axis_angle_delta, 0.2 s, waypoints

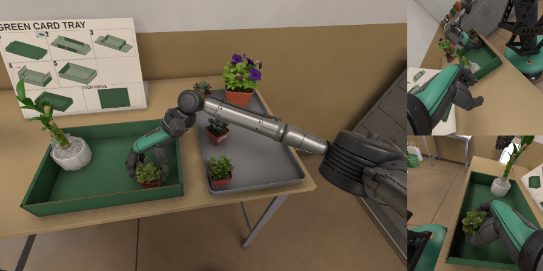R 411 67 847, -42 10 -90, 22 98 0, 51, tips 16 13 125, 21 79 125, 4 79 126, -12 78 122, -27 75 109. L 483 471 964, 0 -7 -100, 2 100 -7, 37, tips 15 -21 124, 21 -73 126, 4 -73 125, -12 -73 121, -27 -75 109. Base. Head -10 40. Camera 143 -15 1282, 66 -13 -74, -17 -98 2

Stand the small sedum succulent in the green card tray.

right position: 0.0 0.0 0.0; gripper: 6.4; thumb: 0.0 -0.8 0.0; index: 0.0 0.8 0.0; middle: 0.0 0.9 0.0; ring: 0.0 1.0 0.0; little: 0.0 1.4 0.0
left position: 0.0 0.0 0.0; thumb: 0.0 0.0 0.0; index: 0.0 0.1 0.0; middle: 0.0 0.0 0.0; ring: 0.0 0.0 0.0; little: 0.0 0.0 0.0
base: 0.0 0.1 0.0
head: 0.8 0.0
